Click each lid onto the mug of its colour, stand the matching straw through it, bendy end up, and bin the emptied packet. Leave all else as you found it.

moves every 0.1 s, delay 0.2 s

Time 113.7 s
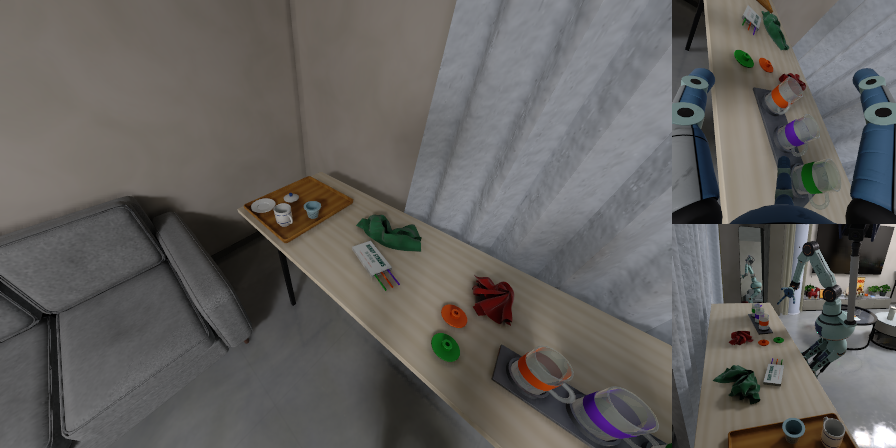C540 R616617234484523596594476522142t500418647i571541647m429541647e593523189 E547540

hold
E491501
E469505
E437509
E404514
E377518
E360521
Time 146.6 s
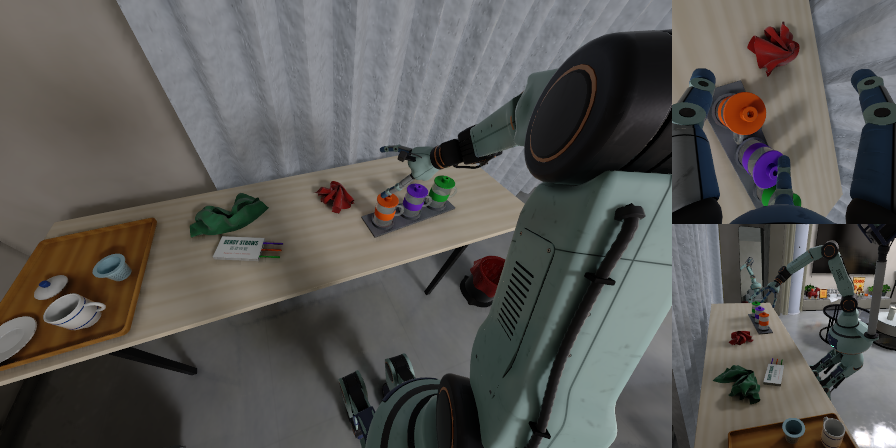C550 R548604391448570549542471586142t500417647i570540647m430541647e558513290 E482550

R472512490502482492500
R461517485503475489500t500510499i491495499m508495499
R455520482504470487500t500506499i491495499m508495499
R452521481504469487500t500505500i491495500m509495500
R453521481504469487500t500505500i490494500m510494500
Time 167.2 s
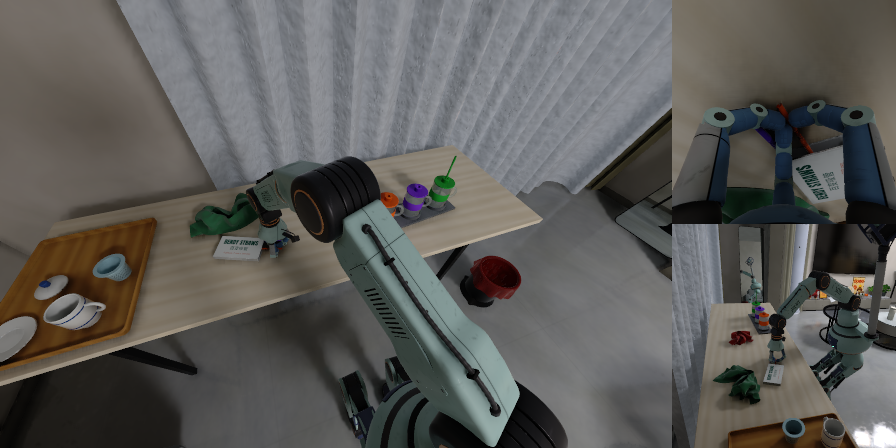C550 R450663360494600499417495445003t500493632i512507632m494503632e502551308 E482550

R526497501
R535498502500500499500
R540499501
R543499501
R543498502500500498500
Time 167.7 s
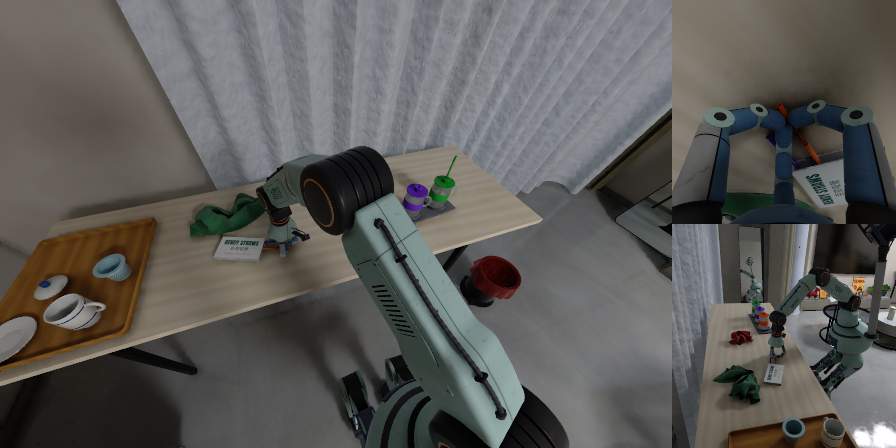C550 R463662361497600500417497445003t500492632i512507632m494503632e509544308 E482550

R543496502500500497500
R540492502500500495500
R539483502500500490500
R536473503501500486500
R533463510503497485500
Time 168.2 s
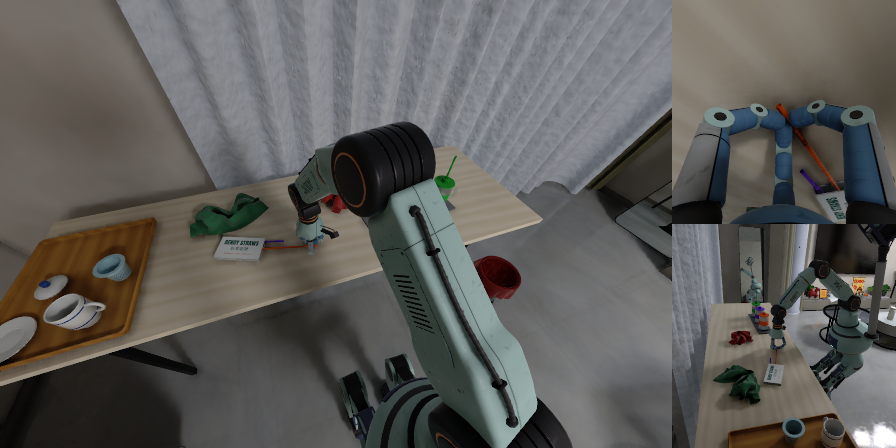C550 R486659362503600500417502445003t500492632i512507632m494503633e519536308 E482550

R530455518505495485500
R528452525506493483500
R526451529507492481500
R524452530508491478500
R525452532510491475500
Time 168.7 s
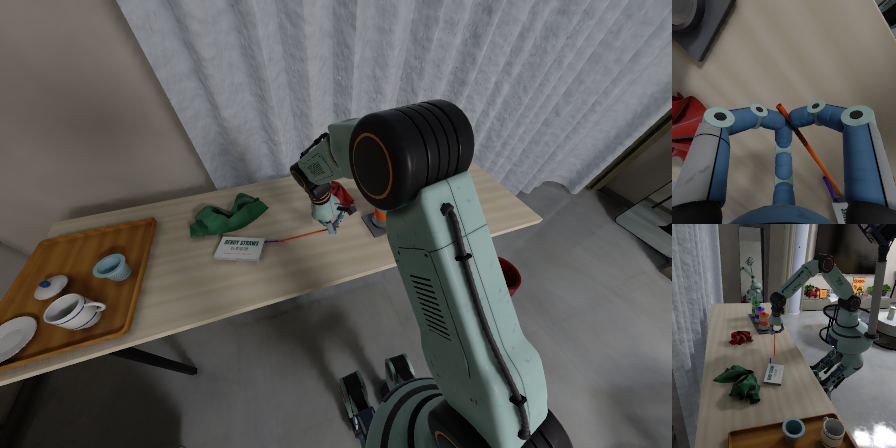C550 R503637371529595509426529439003t500492632i512507632m494503633e522529303 E482550

R525453533510491474500
R525453535510490473500
R524454535509490473500
R523455534509491474500
R524455534510491474500
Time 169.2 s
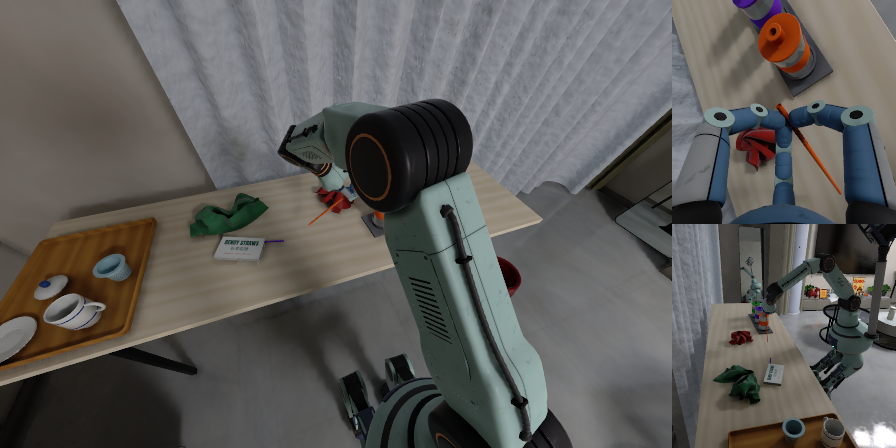C550 R518611389563571532459565436003t500492632i512507632m494503633e521530303 E482550

R524455534510491474500
R524455534510492474500
R524455534509492473500
R521460531508493476500
R517467526507493480500
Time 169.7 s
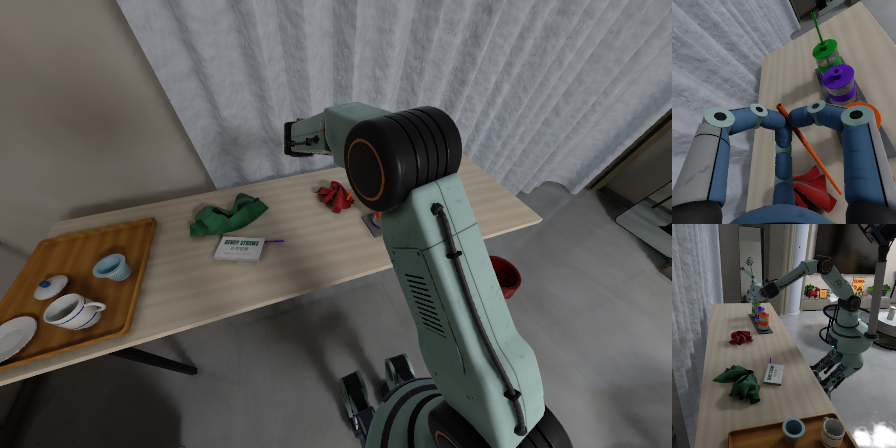C550 R532586408580529552504584446003t500492632i512507632m494503633e522534307 E482550

R510481515505496488500
hold
R499499501501499498500
hold
hold
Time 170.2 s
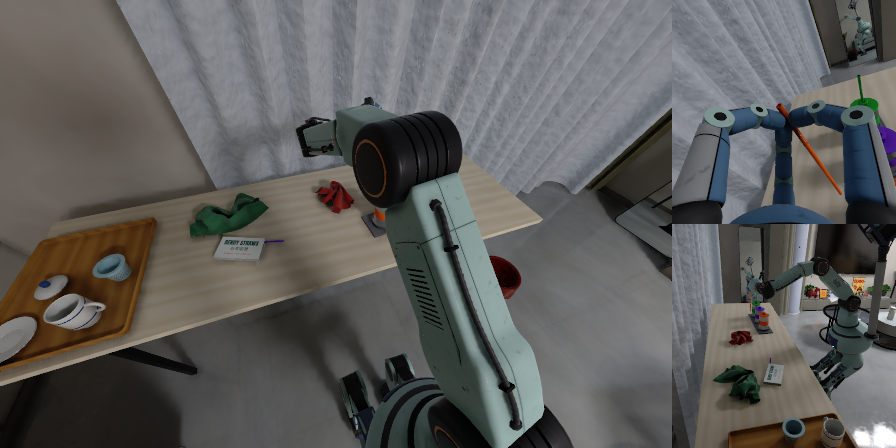C550 R538574418580506559528584454003t500492632i512507632m494503633e523535309 E482550

R505501488501501500500
R509501475502501500500
R511499468502501500500
R512500467502502501500
R513501467502502501500
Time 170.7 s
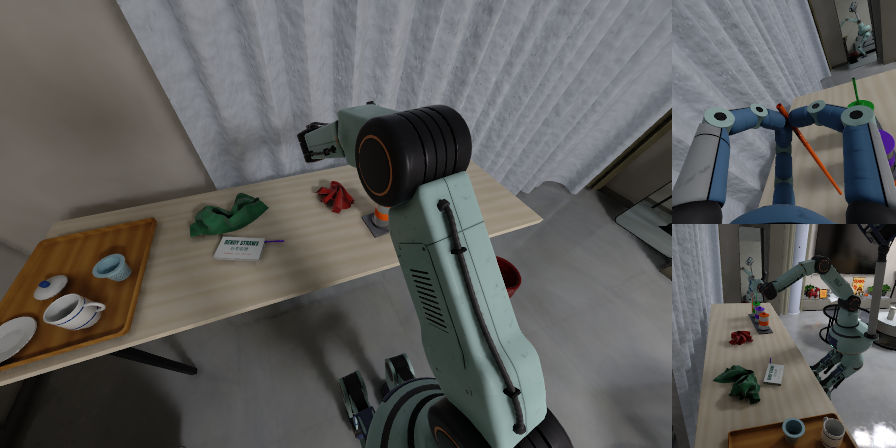C550 R540574411580504559529585456003t500492632i512507632m494503633e525529304 E482550

R512500468502502500500
R510500472502502500500
R508500479
R504500488
R501500496500501500500
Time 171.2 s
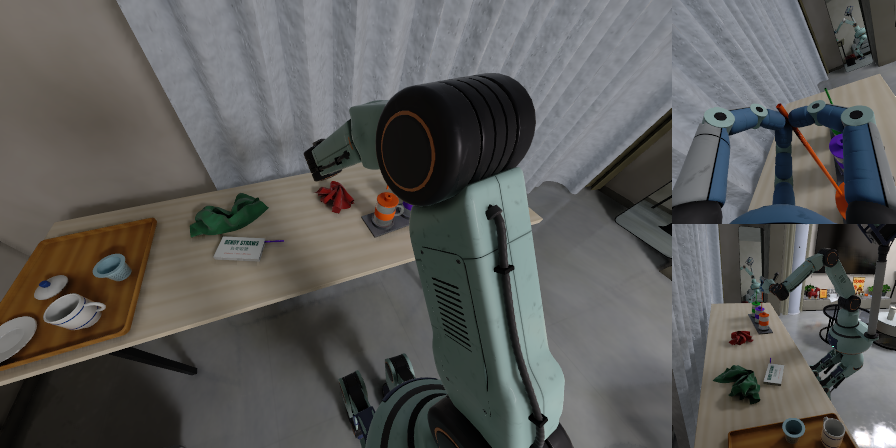C550 R547574394582502558527587458003t500492632i512507632m494503633e529521296 E482550

hold
hold
R500505501
R500509501500501500500
R500511501
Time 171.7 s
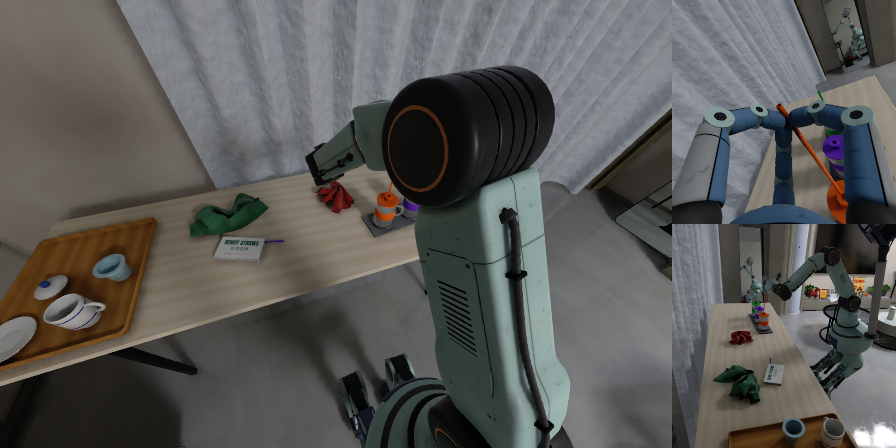C550 R547574392582502557527587458003t500492632i512507632m494503633e529521296 E482550

R500511501
R500512500
R500517500
R499525500
R500532501
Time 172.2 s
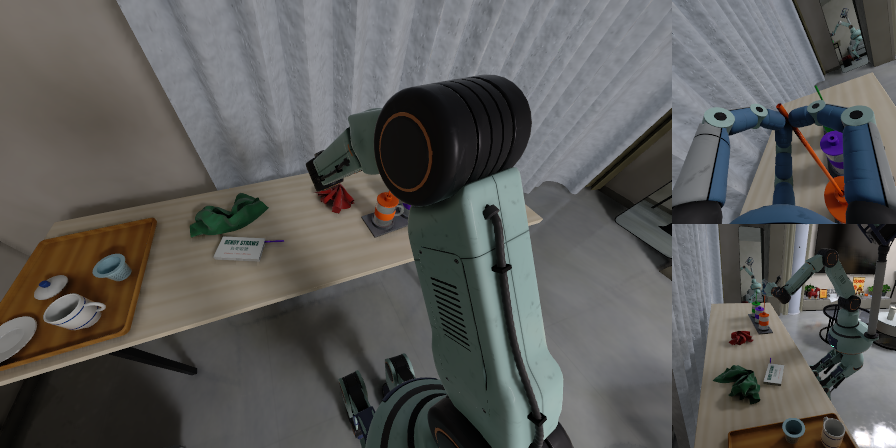C550 R547580392583502556527587458003t500492632i512507632m494503633e527524299 E482550

R500535501
R500535500
R499534500
R499531500
R500524500
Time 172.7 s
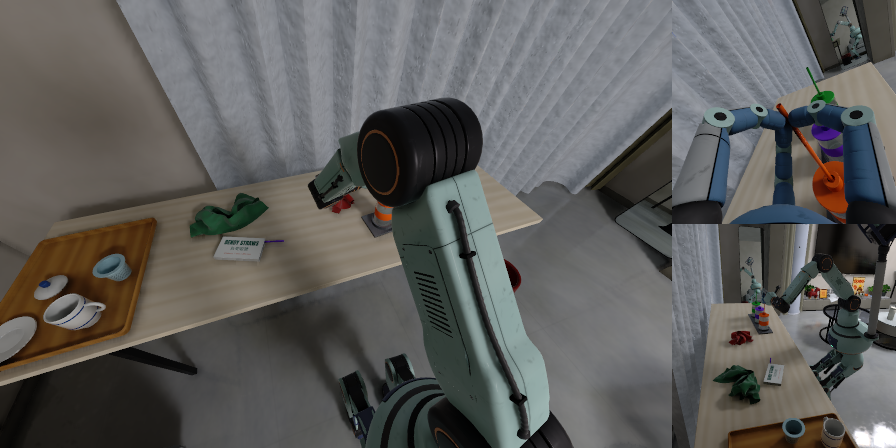C550 R547598392583502556527587458003t500492632i512507632m494503633e523533307 E482550

R500517500
R500508500
hold
hold
hold
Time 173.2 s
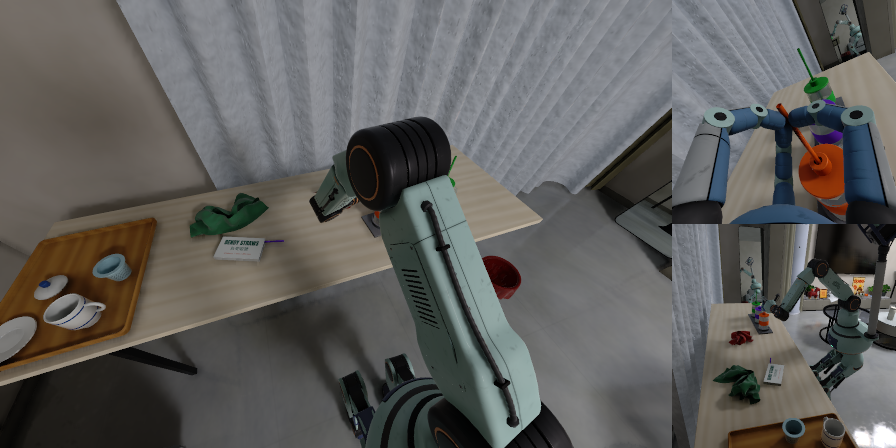C550 R547607392583502556527587458003t500492632i512507632m494503633e521538310 E482550

Rt500499499i498499498m501500498
Rt500492500i502501499m494504499
Rt500488501i505503501m490506500
Rm490507501
hold
Rm497502500
